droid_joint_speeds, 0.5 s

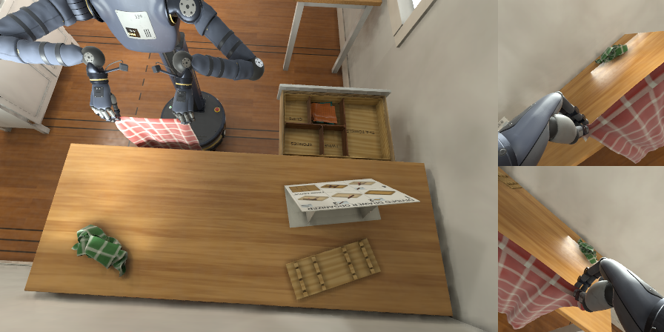R joints 102 35 -101 132 47 -85 99, 470 -66 366, 17 1 -98, 98 7 17, 0, tips 16 42 123, 21 57 125, 5 56 125, -12 52 122, -28 54 109. L joints 42 53 -34 139 39 -94 53, 470 208 366, 18 -1 -98, -98 7 -18, 0, tips 14 -39 125, 21 -51 126, 4 -49 126, -12 -47 121, -27 -49 109. Torso joints 751. Base. Camera 922 488 1202, -30 0 -95, -5 100 1

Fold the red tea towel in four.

[-0.01, 0.00, -0.01, 0.00, -0.02, 0.00, 0.01, 1.00, 0.000, 0.000, 0.000, 0.000, 0.000, 0.000, 0.000, 0.000, 0.000, 0.000, 0.000, 0.000, 0.000, 0.000, 0.000, -0.02, 0.01, -0.02, 0.00, -0.02, 0.02, 0.01, 1.00, 0.000, 0.000, 0.000, 0.000, 0.000, 0.000, 0.000, 0.000, 0.000, 0.000, 0.000, 0.000, 0.000, 0.000, 0.000, 0.003, 0.000, 0.000, 0.000]
